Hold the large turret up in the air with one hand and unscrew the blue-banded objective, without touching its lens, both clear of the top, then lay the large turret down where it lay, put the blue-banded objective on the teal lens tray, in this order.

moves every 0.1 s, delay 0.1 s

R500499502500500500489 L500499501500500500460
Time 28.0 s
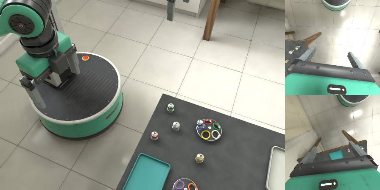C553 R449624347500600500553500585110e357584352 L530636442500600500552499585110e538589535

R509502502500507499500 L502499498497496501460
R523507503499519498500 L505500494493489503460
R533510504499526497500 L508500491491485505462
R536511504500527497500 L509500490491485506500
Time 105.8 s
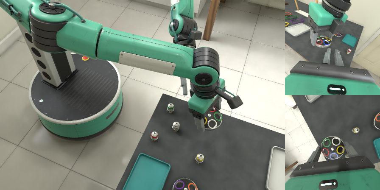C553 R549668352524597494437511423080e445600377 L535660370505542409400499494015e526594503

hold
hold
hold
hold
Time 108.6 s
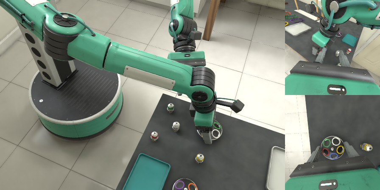C553 R553685352529595492471501404080e449612382 L534660370505543410400499494045e526594503

R499501501
hold
hold
L499498520500499500500
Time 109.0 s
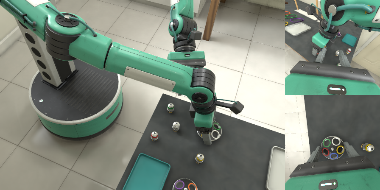C553 R553686352529595492471501404080e449612383 L534660370505543410400499494045e526594503

L498500539502497500500
L496505550507495502500
L495510554511492504500
L496513555513490504500
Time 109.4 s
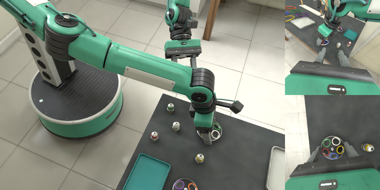C553 R553686352529595491472500404080e449612382 L534662390510551414401497486046e526575509

L497516556513489503500
L497519556513489503500e493475507
L496522556513489503500e506491518
L496524555513489503500e509499519
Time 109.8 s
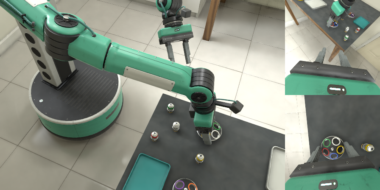C553 R553686352530595491472500404080e449612382 L532670415521566428405496469046e523562513

L495525552513489503500e509503516
L495525547512489503500e508506512
L495522539509491502500e507508508
L496514523506495501500e504506503
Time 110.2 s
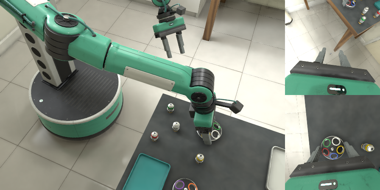C553 R553686352530595491472500404080e449612382 L531681434529577443411499454046e527564520

L498505508e501503499
Le499501496
hold
hold
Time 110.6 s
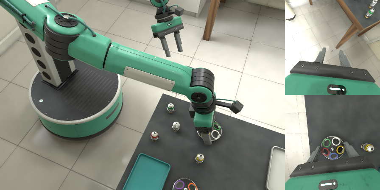C553 R553686352530595491472500404080e449612382 L530682436529579446412500453046e527564520

L500499501
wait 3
L500500500
hold
hold
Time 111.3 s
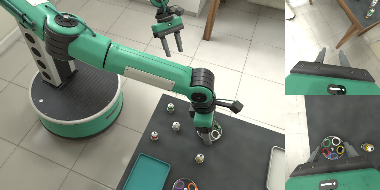C553 R553686352530595491472500404080e449612382 L531682436529579446412500453046e527564520

hold
R498498501
hold
hold
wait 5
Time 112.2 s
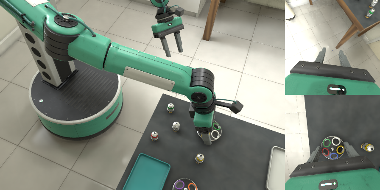C553 R553686352529595491472500404080e448612382 L531682436529579446412500453046e527564520

R498498502500500500519 L504499509499502500500
R498497502 L509499518499504500500e512507526
R495487503 L511499524499506500500e514509534
R491475505 L512499526499507500500e514510538
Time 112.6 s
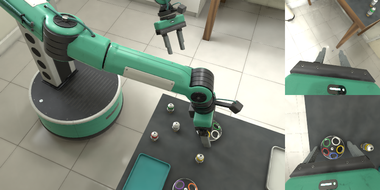C553 R552684352529595491471500404099e447610380 L534682442526578443409499458046e532566530

R484466509499498500500 L512499526499507499500e512510538
R480463514499495501500 L511499526499507500500e510511538
R478467518498490503500 L511499526499507500500e508511539
R478474522497485504500 L513499526499507499500e506511538
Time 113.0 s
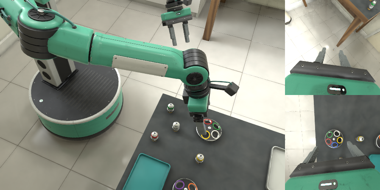C553 R544669358529595491479497402099e437599371 L540682454520577440405499468046e536570549

R478480525496483504500 L513500526499507499500e504511537
R477484526496483504500 L512500525498507500500e502510535
R477488527497482505500 L512500525498507500500e500510534
R477491529497482505500 L511499525499506500500e499510533
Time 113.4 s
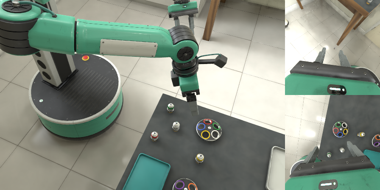C553 R535662369525597492506491401099e429591366 L546682465514575436402500479046e537575566

R477494530498483504500 L510499523499506500500e498508528
R476496531498482504500 L508499519499505499500e498507520
R477499531497482504500 L504499511499503499500e499505509
R478502531498483504500 Le500501500
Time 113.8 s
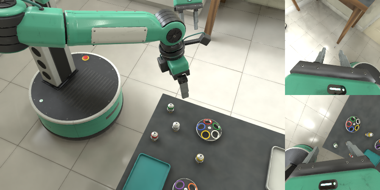C553 R525660383521598494533487406099e425588363 L550682473510574434401500485046e536578577

R478506530498483504500
R478509529498482504500
R479512529498482504500
R481515529498483503500
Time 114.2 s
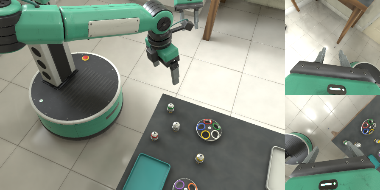C553 R516665396517599496558487419099e424588363 L550682473510574434401500486046e536578577

R483519527499483503500
R484522524499483503500
R486525522499482503500 L499500500
R488528520499482503500e509512504
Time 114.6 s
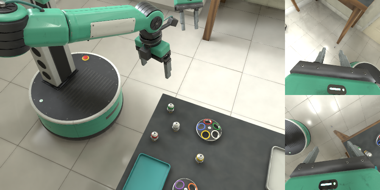C553 R510675407513599498578488438099e426592363 L550682473510574434401500486046e536578577

R490531516499483503500e510514505
R492532513499483503500e511515506
R493534511500483503500
R495535509500482503500
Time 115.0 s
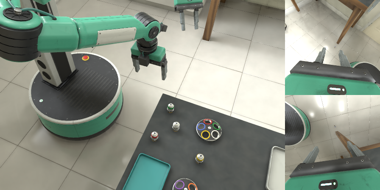C553 R506689413509600499592492461099e430598366 L550682473510574433401500486046e536578577

R496536505500482502500
R498535504500483502500
R499535502500483502500
R499533501500483502500
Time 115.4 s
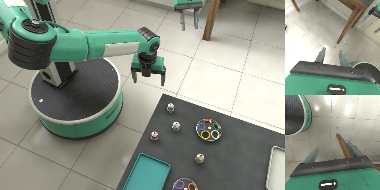C553 R506706415504600501599496488099e434608368 L550682473510574434401500486046e536578577

R499520501500490501500
R499506500500497500500
hold
hold
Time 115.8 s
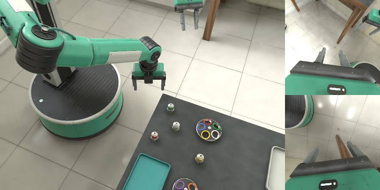C553 R506711415503600502600497497099e435611370 L550682473510574434401500486046e536578577

L499499500
hold
hold
R499499499
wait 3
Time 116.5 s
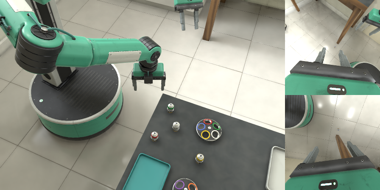C553 R506711415503600502600497497099e435611370 L550682473510574434401500486046e536578577

L499500500
R499502500 L499502500
R499506500e502505501 L499505500e501506496
R499509500e502509501 L499509500e501509496
R499511500e501514501 L499511500e501511496
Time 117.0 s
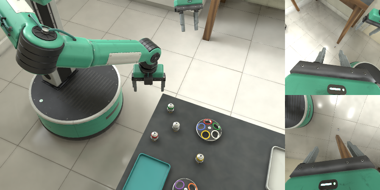C553 R506714415503600502600497497099e435613370 L550685473510574434401500486046e536581577

R499514500e501517501 L498514500e501515497
R499518500e501520501 L498518500e501519497
R499520500e501521501 L499520500e501521497
R499523500e501523501 L499523500e501524497
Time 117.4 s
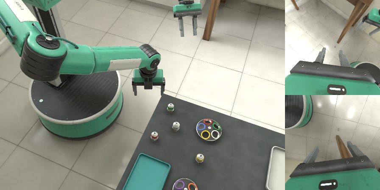C553 R506722415503600502600497497099e435621370 L550693473510574434401500486046e536589577

R499522500e501524501 L499522500e501523497
R499521500e501523501 L499520500e501521497
R499519500e501521501 L499518500e501519496
R499518500e501520501 L498518500e501518496
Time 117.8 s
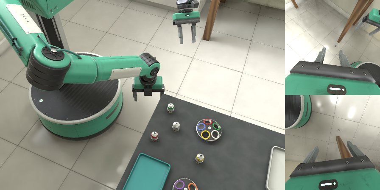C553 R506732415503600502600497497099e435631370 L550703473510574434401500486046e537599578

R499516500e501520501 L498517500e501517496
R500516500e501519501 L499516500e501516496
R500516500e501518501 L499516500e501517497
R499515500e501517500 L499515500e500516497
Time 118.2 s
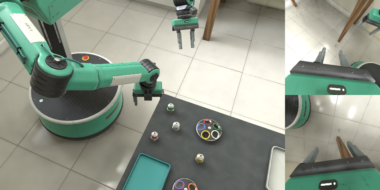C553 R506740415503600502600497497099e435639370 L550711473510574434401500486046e537607577

R499516500e500519500 L499516500e500517496
R499519500e500522501 L499519500e501519496
R499519500e501520501 L499518500e501519496
R499517500e501519501 L499516500e500517497
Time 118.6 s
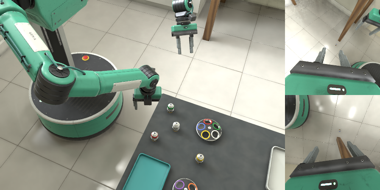C553 R506748415503600502600497497099e435647370 L550719473510574434401500486046e537615577

R499518500e501521501 L499519500e501520497
R499517500e501520501 L499518500e501518496
R500517500e501520501 L499517500e500517497
R499520500e501522501 L499519500e500520497
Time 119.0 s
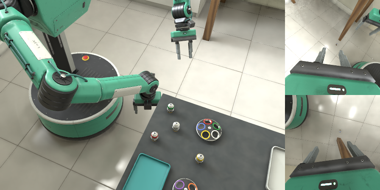C553 R506756415503600502600497497099e435655370 L550727473510574433401500486046e537624577

R499520500e501523501 L499520500e501521497
R499517500e500520500 L499517500e501517496
R499516500e501518501 L499516500e501517497
R499516500e501518501 L499516500e501517497
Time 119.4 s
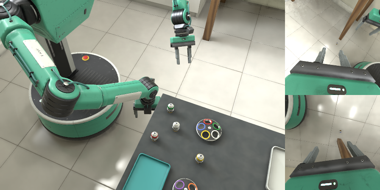C553 R505765415503600502600497497099e435664370 L550736473510574434401500486046e537632577

R500515500e501518501 L499515500e500516497
R500518500e501520501 L499517500e500518497
R499519500e501522501 L499519500e500519496
R499520500e500523500 L499520500e501520496
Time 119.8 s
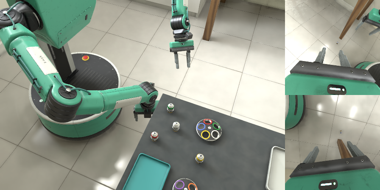C553 R506773415503600501600497497099e435672370 L550744473510574434401500486046e537640577

R499519500e500521501 L499519500e501520497
R499518500e501519501 L499518500e501519498
R500517500e501519501 L499517500e500518497
R500519500e501522501 L499519500e500520497
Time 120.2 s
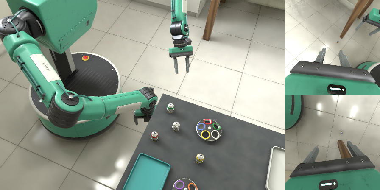C553 R506782415503600502600497497099e435681370 L550753473510574434401500486046e537649577

R499520500e500523501 L499520500e500520497
R499521500e500523501 L499521500e501521497
R499518500e501521501 L499518500e501519497
R500517500e501519501 L500516500e500518498
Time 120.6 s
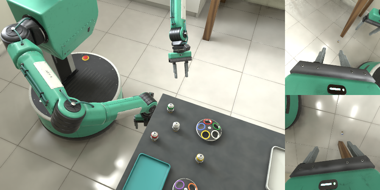C553 R505791415503600502600497497099e435690370 L550762473510574434401500486046e537658577

R500519500e501521501 L499519500e500520498
R499521500e501523501 L499521500e501522497
R499518500e500521501 L499518500e501519497
R500515500e500518500 L499515500e500516497
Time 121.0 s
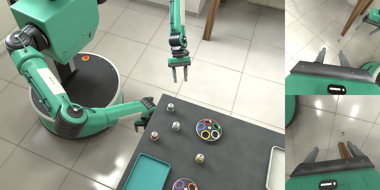C553 R505800415503600502600497497099e435699370 L550771473510574434401500486046e537667577

R500517500e501519500 L499517500e500518497
R499518500e500521500 L500518500e500518497
R499516501e500520500 L500516500e500516496
R499513500e500517500 L499512500e500513496
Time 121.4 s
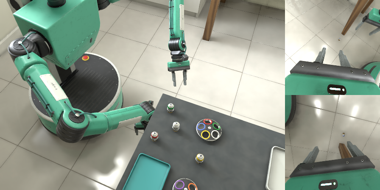C553 R505808415503600502600497497099e435707370 L550779473510574433401500486046e536675577

R500510500e500513500 L499509500e500510497
R500506500e501509501 L500506500e500507497
R500503500 L500504500e501505497
R499501500 L499501500e501502498
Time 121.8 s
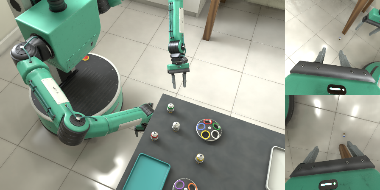C553 R506811415503600502600497497099e435711370 L550782473510574434401500486046e536678577

Le501502497
hold
hold
hold
R500502500e501505501 L500502500e500503497
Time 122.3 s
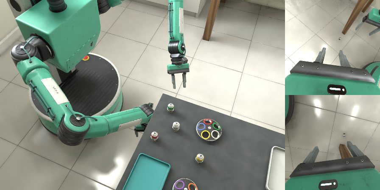C553 R505811415503600502600497497099e435711370 L550782473510574434401500486046e536678577

R500508500e501510501 L500508500e500508497
R499515500e500517501 L499514500e501515497
R500519500e501520501 L499519500e502521499
R500523500e501523502 L499523500e502526499
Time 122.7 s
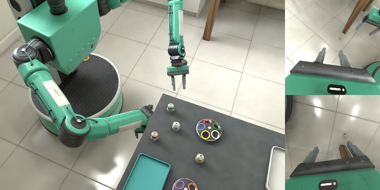C553 R506817415503600502600497497099e435717370 L550788473510574434401500486046e537684577

R499520501e501521501 L499521501e501522498
R500517500e500519500 L499516500e500518498
R500519500e500521500 L499518500e500520498
R499521500e500523500 L500521500e501521497
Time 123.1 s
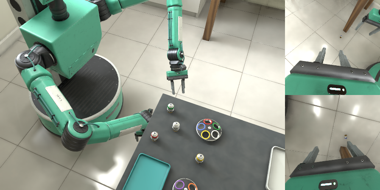C553 R506827415503600502600497497099e436726370 L550798473510574434401500486046e537694577

R499520500e500522501 L500520500e501521497
R500517500e501519501 L499517500e501518498
R500516500e501518501 L499516500e500518498
R500517500e500520500 L499517500e500519498
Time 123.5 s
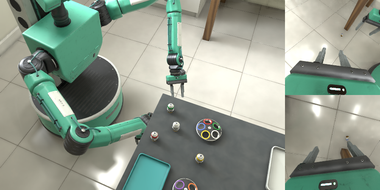C553 R505835415503600502600497497099e436734370 L550806473510574434401500486046e537702577

R500519500e500522500 L500519500e500520498
R500521500e500523501 L500521500e501521497
R500517500e500519500 L499517500e501517497
R499515500e500517500 L499515500e500516498
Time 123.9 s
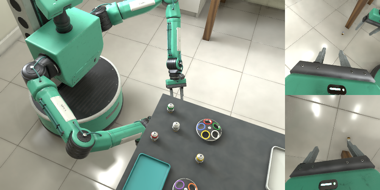C553 R506844415503600502600497497099e435743370 L550815473510574434401500486046e537711577

R499514500e500517500 L500513500e499515498
R500511500e500515499 L500510500e499510497
L499503500e500505496
Le501502497
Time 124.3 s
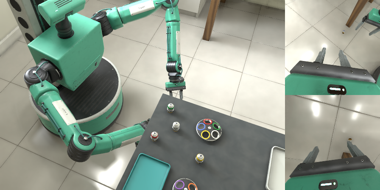C553 R506849415503600502600497497099e435748370 L549819473510574434401500486046e536715577

hold
hold
hold
R514506494500500500460
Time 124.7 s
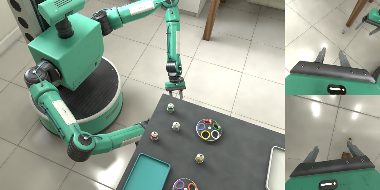C553 R506848415503600502600497497099e435748370 L549819473510574434401500486046e536715577

R529514488500500500460
R534519485500500500460 L500500500
R535521483500500499479
R533524483
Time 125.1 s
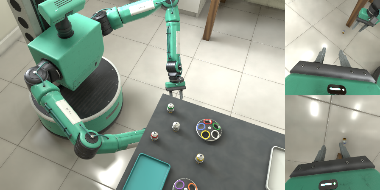C553 R520856408503600502600497497044e442756377 L550819473510574434401500486046e536715577

R530526484
R523525486
R516521488
R510517491
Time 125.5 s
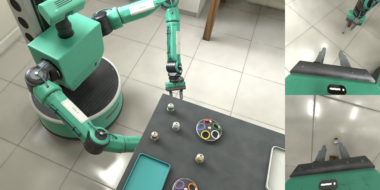C553 R530867402503600502600497497044e448766387 L550819473510574434401500486046e536715577

R505513494
R502507497
hold
hold
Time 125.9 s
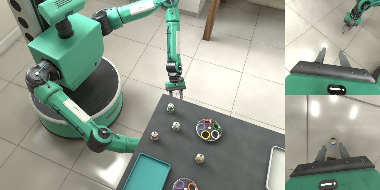C553 R531871400503600502600497497044e449770390 L550819473510574434401500486046e536715577

hold
R502512494501502498493
R503523488502504497500
R502526491502503498500
R502522497
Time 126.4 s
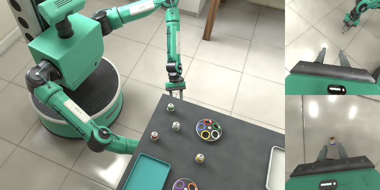C553 R532878397506600503600494494037e449776394 L550819473510574434401500486046e536715577

R501519499500501499500
R501514500
R501510500500500500500
R501507501
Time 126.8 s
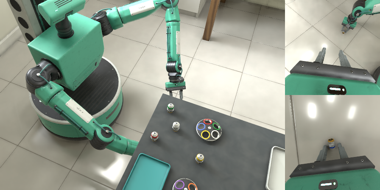C553 R533886397507600504600494492037e451782400 L550819473510574434401500486046e536715577

hold
hold
hold
R498500501500500499475
